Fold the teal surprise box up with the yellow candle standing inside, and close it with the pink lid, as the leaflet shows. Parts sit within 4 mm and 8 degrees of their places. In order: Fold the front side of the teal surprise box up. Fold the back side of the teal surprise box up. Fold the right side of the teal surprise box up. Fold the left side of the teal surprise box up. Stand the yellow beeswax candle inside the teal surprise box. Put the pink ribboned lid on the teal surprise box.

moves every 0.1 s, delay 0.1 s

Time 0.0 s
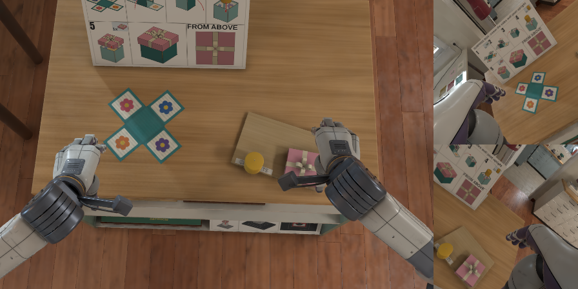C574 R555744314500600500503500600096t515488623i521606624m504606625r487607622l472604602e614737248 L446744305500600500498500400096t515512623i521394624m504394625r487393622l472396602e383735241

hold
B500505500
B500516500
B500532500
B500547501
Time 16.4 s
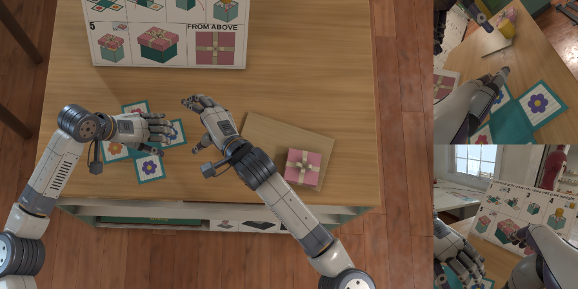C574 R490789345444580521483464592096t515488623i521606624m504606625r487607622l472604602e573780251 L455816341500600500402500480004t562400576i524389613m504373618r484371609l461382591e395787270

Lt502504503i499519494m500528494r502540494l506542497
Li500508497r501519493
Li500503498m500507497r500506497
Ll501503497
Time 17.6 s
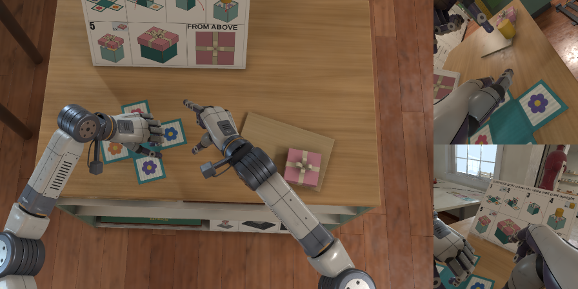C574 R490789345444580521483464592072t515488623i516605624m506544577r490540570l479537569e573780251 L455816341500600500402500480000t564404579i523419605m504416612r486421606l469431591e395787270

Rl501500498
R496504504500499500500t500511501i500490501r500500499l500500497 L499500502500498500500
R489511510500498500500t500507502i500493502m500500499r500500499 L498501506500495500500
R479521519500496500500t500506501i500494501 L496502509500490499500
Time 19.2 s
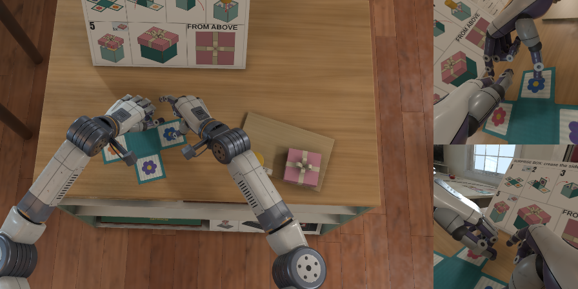C574 R473815360441580512470464588056t515499625i515595625m506544574r490540566l479539560e550794262 L452819354501600504443504418000t564405579i523419605m504416612r486421606l469431591e390789268

L501502514501479500500
L501503514502480500500
L501502514502480500500
L501502514501479500500
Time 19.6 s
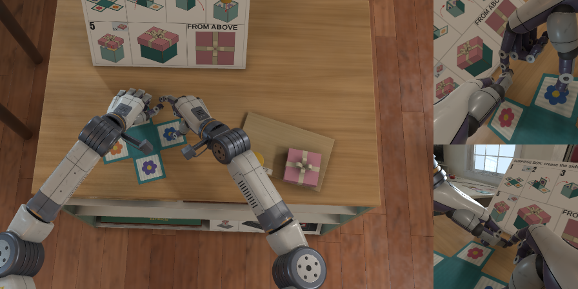C574 R473815360441580512470464588056t515499625i515595625m506544574r490540566l479539560e550794262 L453819360500600506467505406000t564405579i523419605m504416612r486421606l469431591e394788269

L500502515501479499500e521492504
L498504517501482500500t499499500e522490503
Ri503492502 L495506519501488500500t496497500e522492503
Ri505487504 L493507516499493501500t491493499e521495502
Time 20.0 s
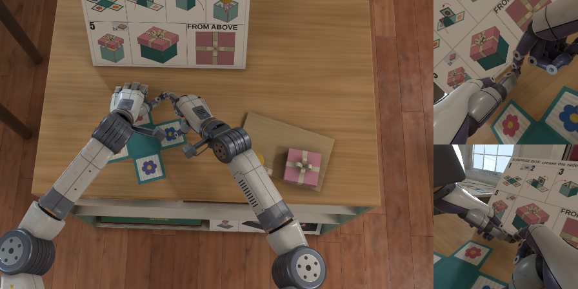C574 R474815361442580512471465589062t515499625i510607622m506544574r490540566l479539560e550794262 L453820365500600508489508401000t577413581i523419605m504416612r486421606l469431591e400785271

Ri506482505 L494506511
Ri507478506 L496505505498496501500t482486498
Ri508475506 Lt479484498
Ri508473506 Lt477483497
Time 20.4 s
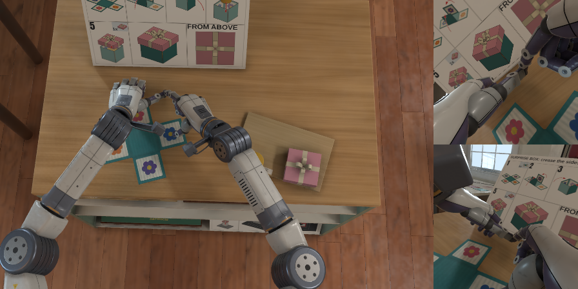C574 R475816361442580512472466590062t515499625i510608621m506544574r490540566l479539560e550793262 L452820368501600510490510401000t583419581i523419605m504416612r486421606l469431591e403785271

R494498494503497500500i509471506 Lt475481497
R493504492504496500500i509470505 Lt472480496
R491510489504495500500i510468505 Lt470479495
R490513489504495501500i510467504 Lt467477494
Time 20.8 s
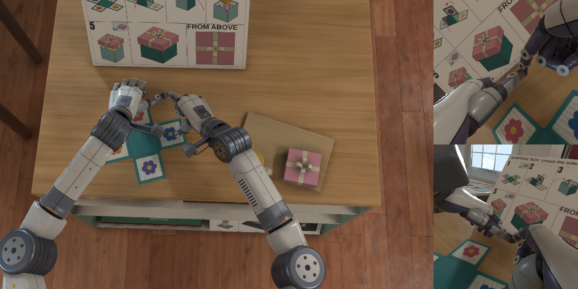C574 R475816361442580513471465589061t515499624i511605622m506544574r490540566l479539560e550793262 L452821367501599510489510401000t582419583i523419605m504416612r486421606l469431591e402786271

R491511491i510465504 Lt465476491
R491512491i510463504 Lt463475490
R491515492i509461503 Lt462475489
R490517491t498499500i509459503 Lt461475488
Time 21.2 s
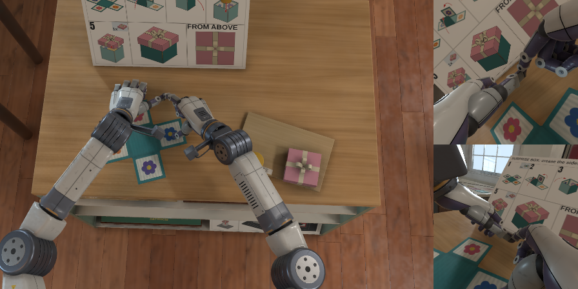C574 R475818361441580514471463588060t517499625i513605623m506544574r490540566l479539560e550796262 L453821367500599510488510401000t579418585i523419605m504416612r486421606l469431591e401786271

R490518491t497498500i508458502
R489520491t495498500 Lt462476487
Rt495497499
R489521491t494497499
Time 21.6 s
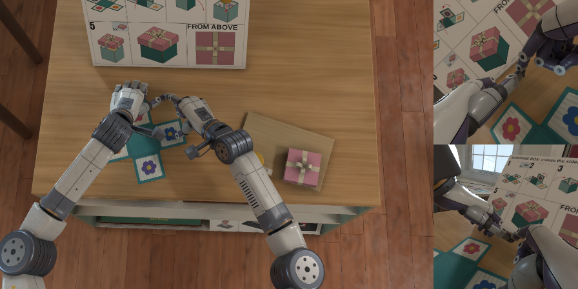C574 R475818361441580513471464589059t518500625i515604623m506544574r490540566l479539560e549796262 L453821366500599511487510401000t577417585i523419605m504416612r486421606l469431591e401786271

Rt493497499 Lt463476486
hold
Rt492496499 Lt463476486
Rt491496499 Lt463476485
R489521491 L493499512495490500500
R489522491503496499500t490496499 L491497516495487500500
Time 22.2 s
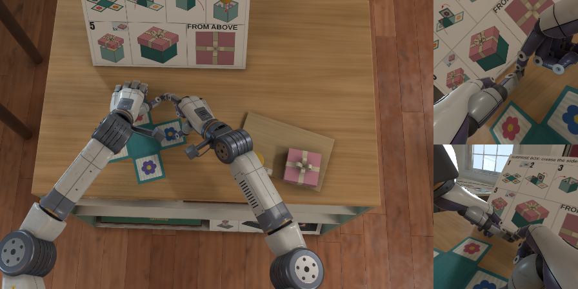C574 R475818361441580513471464589060t518499625i515604623m506544574r490540566l479539560e549796262 L453821366499599510486510401000t577415583i523419605m504416612r486421606l469431591e401786271

R489523491 L490501517494485500500t462476486
R489523490t489496498 L491511515494484500500
L491519512494484499500t460473485
Rt487496498 L492521509
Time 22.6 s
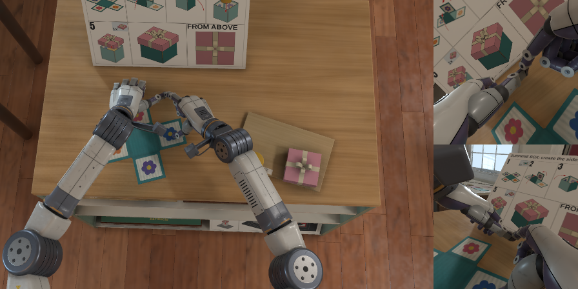C574 R475818361441580512471466589062t519499624i513608621m506544574r490540566l479539560e549796262 L452822368499600509491509401000t584420582i523419605m504416612r486421606l469431591e405785271

R487522490t485495498 L493517508
R488523490 L497511505t453470490
R488523490t484494498 L502507502t452470493
Rt489492498i499507500 L506505497493492502500t494499502
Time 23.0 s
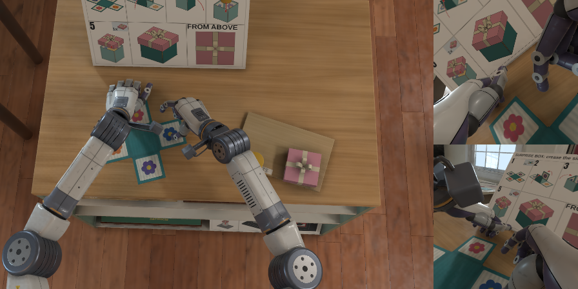C574 R473818359441580510469466589038t513503624i521568626m506544574r490540566l479539560e548795262 L450826369501600508497508400000t550394570i523419605m504416611r486421606l469431591e404788271

Rt489489498i495526501 L502503497t512507508
R495524500t489486498i494526500 L499502499t514508508
Rt490485497i496514499 L499500500t512508506m501500500
R496524500t490484496i498506499 L500498500t508506504
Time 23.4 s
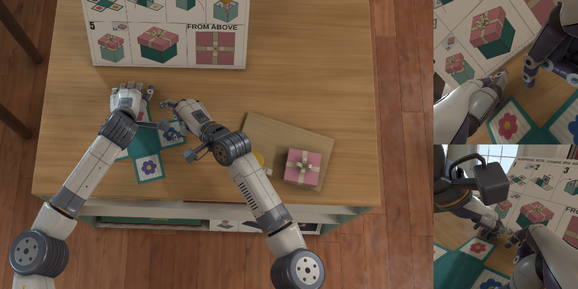C574 R473818359441580512468464587048t513505626i516592626m506544574r490540566l479539560e550796262 L451826367499600504502504400000t558400577i523419605m504416611r486421606l469431591e408786271

R496524500t491482495 L500496501
Rt492482495 L500494501
R496523500t492481495 L500491501t501500500
Rt492480495 L501487499
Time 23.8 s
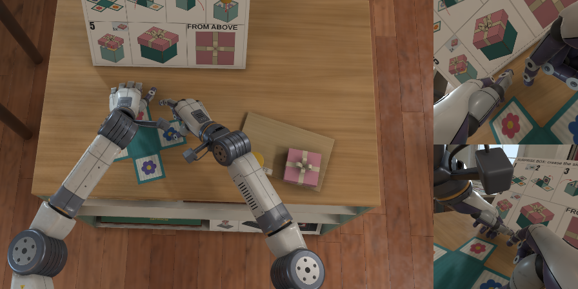C574 R473818359441580512468463587051t513504625i515595626m506544574r490540566l479539560e550796262 L451823367499600504503504400000t564405580i523419605m505416611r486421606l469431591e408785271

Rt493479494 L502484497
Rt493478494 L503484495
R497523499t494478493 L503485493
Rt494477493 L503486491
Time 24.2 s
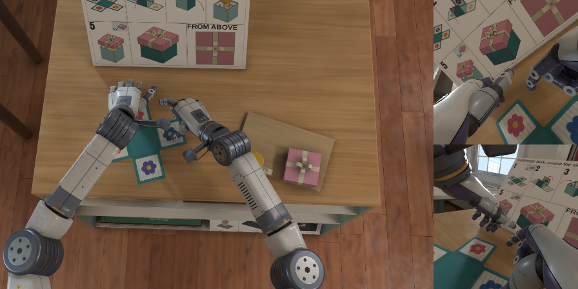C574 R473817359441580512468463587052t513502625i515595626m506544574r490540566l479539560e550796262 L452816364499600504503504400000t565404580i523419605m505416611r486421606l469431591e406783271

L501487496
Rt495477493 L499488506
Rt495479494 L493500517499498500500
Rt496482495 L486518523500495500500
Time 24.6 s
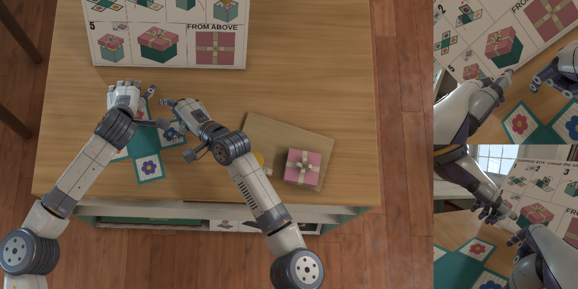C574 R473817359441580512468463587053t513501624i515595626m506544574r490540566l479539560e550797262 L452811364499600504503504400000t565404580i523419605m505416611r486421606l469431591e405780271

Rt497484496 L481534522500493499500
Rt497486496 L483541516500492499500
R496521499t497486496 L489534509500494499500
L495520504
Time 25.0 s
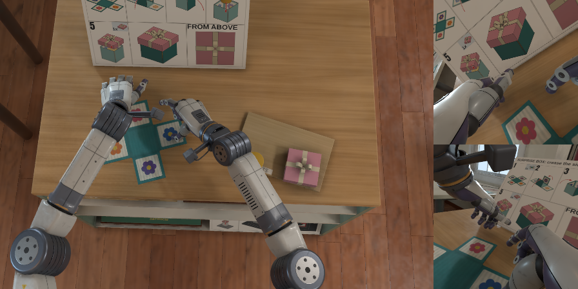C574 R473818359441580512467463587052t515502623i515595626m506544574r490540566l479539560e550797262 L446822370499600503512503401000t565404580i523419605m505416611r486421606l469431591e410782271

hold
R496520499
hold
hold
hold
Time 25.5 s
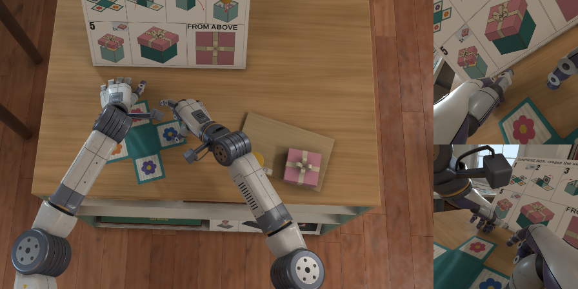C574 R473818359441580512467463587052t516502622i515595626m506544574r490540566l479539560e550797262 L445824370499600504513504401000t565404580i523419605m505416611r486421606l469431591e410784271

R495521499 L500503503
L500505504
hold
hold
hold
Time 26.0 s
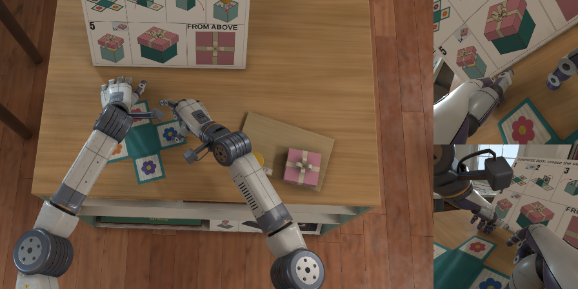C574 R473818359441580512467463587052t516503622i515595626m506544574r490540566l479539560e550797262 L445825371499600504513504401000t565404580i523419605m505416611r486421606l469431591e411784271

L501499501500502500500
L504495501500505500500
L510494500501509501500e494496499
Rt497486498 L514499499502512501500
L513507497502511501500
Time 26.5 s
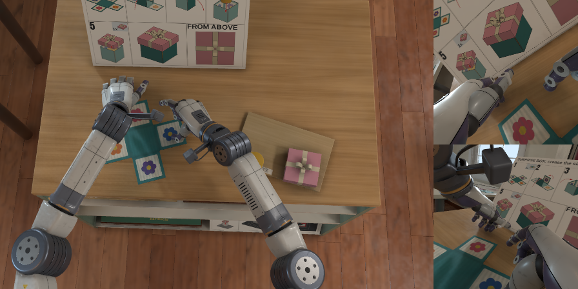C574 R473818359441580512467463587052t515503622i515595626m506544574r490540566l479539560e550797262 L447823370499600505507505400000t565404580i523419605m505416611r486421606l469431591e410784271

L509515496501509501500
L504516497500505500500
L502515499
L500510499
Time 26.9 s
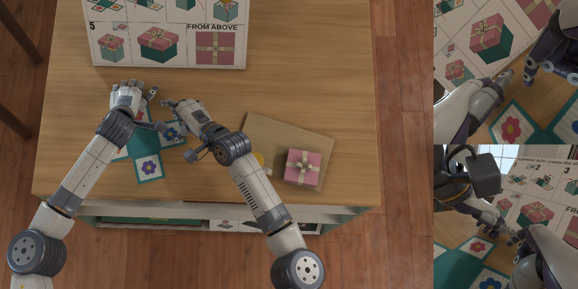C574 R473818359441580512467463587052t516503622i515595626m506544574r490540566l479539560e550797262 L451826369498600507495507400000t565404580i523419605m505416611r486421606l469431591e406786271

L501507498
L501506496m499500500
L501506496
R495521500 L501505496m500501501
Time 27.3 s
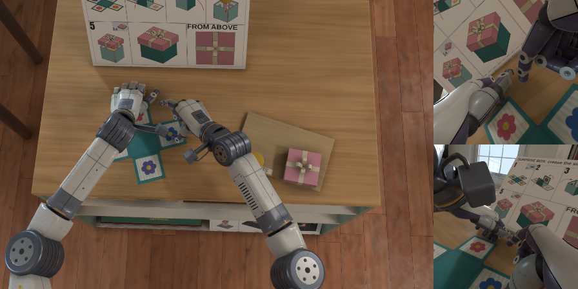C574 R473818359441580512467463587052t516503622i515595626m506544574r490540566l479539560e550797262 L452827367499600508495508400000t565404580i523419605m505415610r486421606l469431591e405788271

L501503496
L501500497
R495521499 L501498498
L501495499m500504500
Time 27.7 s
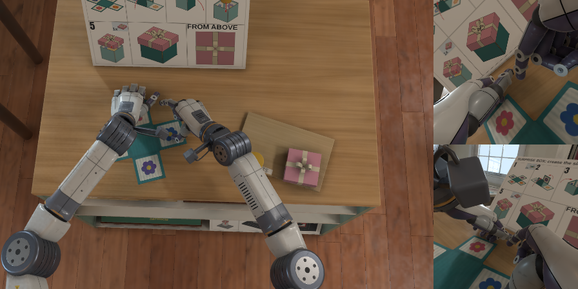C574 R473818359441580512467463587052t516502622i515595626m506544574r490540566l479539560e550797262 L452826365499600508495508400000t565404580i523419605m504413612r486421606l469431591e403788270

L501492499m501505499
L502488498m501506499
L502485497m501506498
Rt495486498 L504484494m501507498
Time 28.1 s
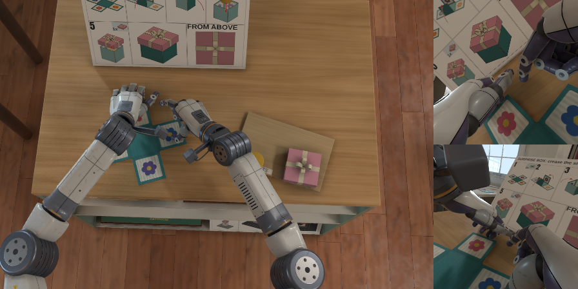C574 R473819359441580512467463587052t517502622i515595626m506544574r490540566l479539560e550797262 L452823365499600507495507400000t565404580i523419605m504413612r486421606l469431591e402787271

L504484492m501507498
L505486489m501507498
Rt494487498 L505488489m501508498
L502489498
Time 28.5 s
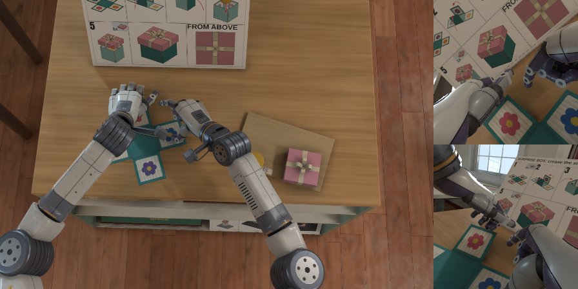C574 R473819359441580512467463587053t517502622i515595626m506544574r490540566l479539560e550797262 L452816362499600508495508400000t565404580i523419605m505414611r486421606l469431591e400784271

L498494510m501507500
R496521500 L491509522499497500500
L484525527499494499500m500497501e516501501
Rt493486498 L483538522499492499500m499495501e511509499
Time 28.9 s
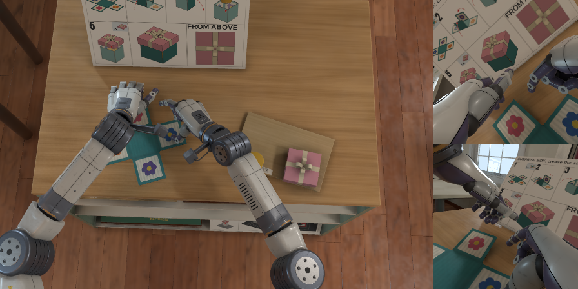C574 R473819359441580512467463587052t517502621i515595626m506544574r490540566l479539560e550797262 L452813363499600507496507400000t565404580i523419605m506421610r486421606l469431591e402782271

L486538514500493499500e504513499
L493527507e500512498
L496513504m500499500e498504500
L499504503500499500500
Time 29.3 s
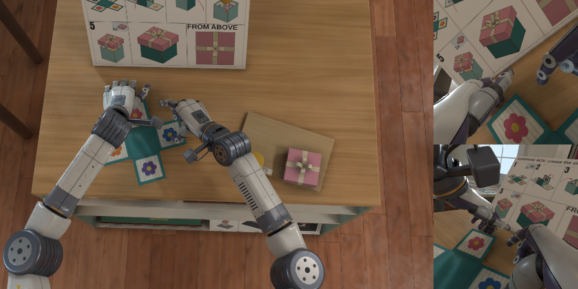C574 R473819359441580512468463587053t517502621i515595626m506544574r490540566l479539560e550797262 L447825369499600507504507400000t565404580i523419605m505417611r486421606l469431591e405786271

hold
hold
hold
L503506491
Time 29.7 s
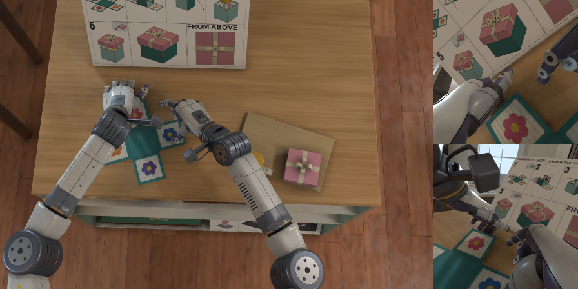C574 R473819359441580512468463587052t517502621i515595626m506544574r490540566l479539560e550797262 L447825369499600507505507400000t565404580i523419605m505416611r486421606l469431591e405786271

Rt494487498 L505507481500499499500
L505505478
L503498484500501500500
L503489487500504500500
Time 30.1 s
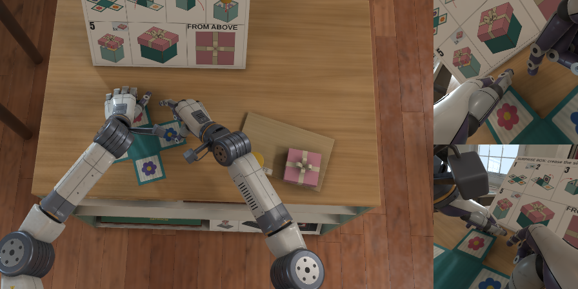C574 R473819359441580512468463587052t517502621i515595626m506544574r490540566l479539560e550797262 L448826363500600508506508400000t565404580i523419605m505416611r486421606l469431591e398789270

L502481487501505500500
L502477483501505500500
L503478480501505500500i500501500
L505483475501504500500
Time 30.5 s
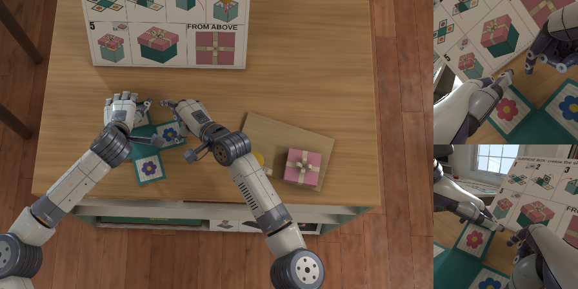C574 R473819359441580512467463587052t517502621i515595626m506544574r490540566l479539560e550797262 L449819357500600509501509400000t565404580i523419605m505416611r486421606l469431591e392788269

L507488471500503500500
L509497467e485500496
L509505466499501500500e486502496
L509514468
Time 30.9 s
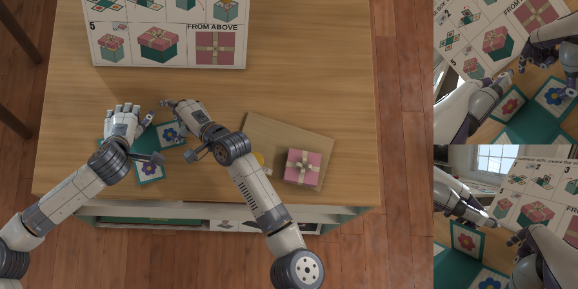C574 R473819359441580512467463587052t517502621i515595626m506544574r490540566l479539560e550797262 L452813346500599511497511401000t565404580i523420605m505416611r486421606l469431591e386787268

L508520472
L507522479
L504520487
L502515494
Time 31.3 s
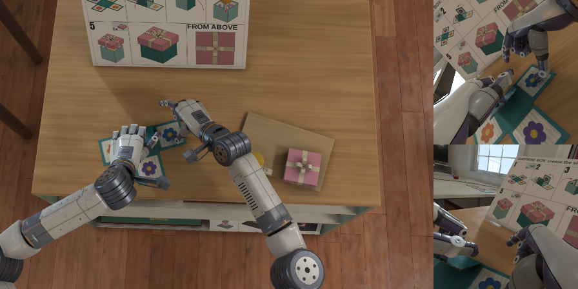C574 R473819359441580512467463587052t517502621i515595626m506544574r490540566l479539560e550797262 L455819334500599511496511401000t565404580i523420605m505416611r486421606l469431591e382791266

L501511498
L501507500
hold
hold
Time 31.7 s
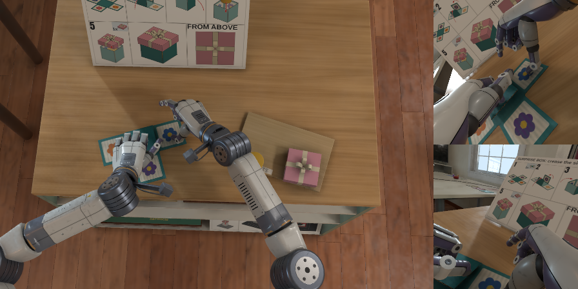C574 R473819359441580512467463587052t517502621i515595626m506544574r490540566l479539560e550797262 L456822332500599511497511401000t565404580i523420605m505416611r486421606l469431591e381793265

hold
Lm500500501
hold
hold
hold
hold
R496521500
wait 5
Lm501501501
hold
L500502503
L499497506
L498491510
L496484516
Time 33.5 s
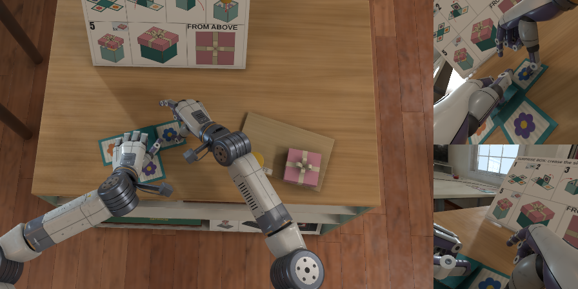C574 R473819359441580512467463587052t517502621i515595626m506544574r490540566l479539560e550797262 L456822332500599510496510401000t565404580i523420605m505416612r486421606l469431591e381793265

L494482521m499499499
L493485526
L492490528
L493495526
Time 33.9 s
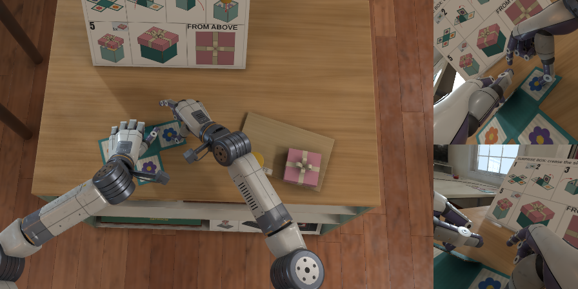C574 R473819359441580512468463587052t517502621i515595626m506544574r490540566l479539560e550797262 L454815339500599510497510401000t565404580i523420605m505416611r486421606l469431591e383789267

L493498524e505492502
L495502520
L496503518
L497504515
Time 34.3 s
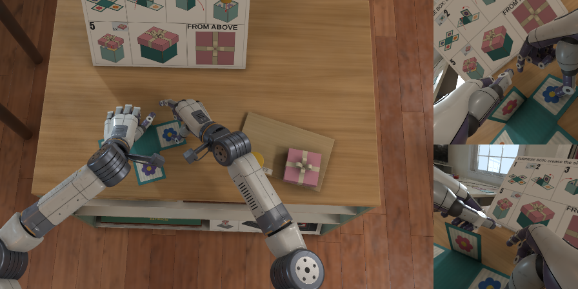C574 R473819359441580512467463587052t517502621i515595626m506544574r490540566l479539560e550797262 L451813347500600510496510401000t565404580i523420605m505416611r486421606l469431591e386786268

L497500514
L497490512500499500500
L498479509
L499473505
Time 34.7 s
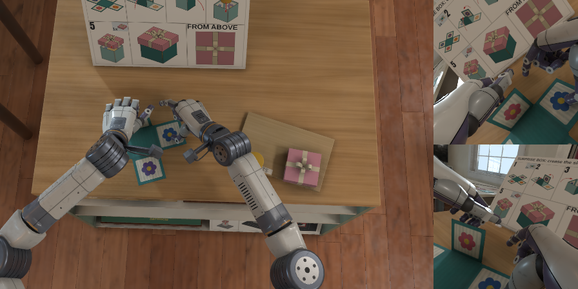C574 R473819359441580512468463587052t517502621i515595626m506544574r490540566l479539560e550797262 L450812352500599510497510401000t565404580i523420605m505416611r486421606l469431591e388785269

L500474503
L500484502
hold
L499502503499499500500
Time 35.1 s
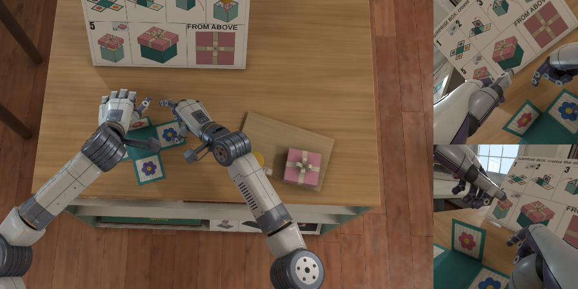C574 R473819359441580512468463587052t517502621i515595626m506544574r490540566l479539560e550797262 L450802352500599510497510401000t565404580i523420605m505416611r486421606l469431591e390780269

hold
hold
L500503502
Lt502503501i500499502
Lt511521514i499494511m500497503r500499502l500500501
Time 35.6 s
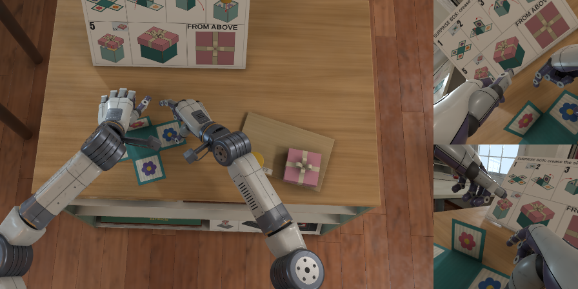C574 R473819359441580512468463587052t517502621i515595626m506544574r490540566l479539560e550797262 L450802352500600510498510401000t565404580i523420605m505416611r486421606l469431591e390780269

Lt506553533i499484519m500491509r501493508l501495507
Lt478579541i498477514m500484512r501482514l502482514
Lt443584528i499483506m499484510r501480512l502467509
Lt451552512i499493501m499492504r500484506l502473502
